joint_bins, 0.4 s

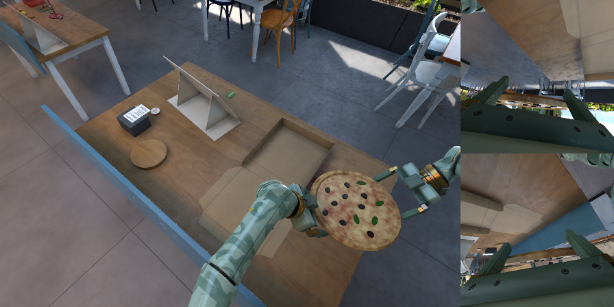R joints 85 42 -61 93 138 -92 -15, 523 -107 277, -2 70 -71, -100 -2 1, 110. L joints 111 46 -98 95 150 -69 -33, 522 109 281, 1 -70 -72, 100 0 1, 110. Torso joints 301. Base. Camera 307 400 924, 58 -12 -80, -19 -98 0

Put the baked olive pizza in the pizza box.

128 128 128 128 128 128 128 255 128 128 128 128 128 128 128 255 128 134 116 133
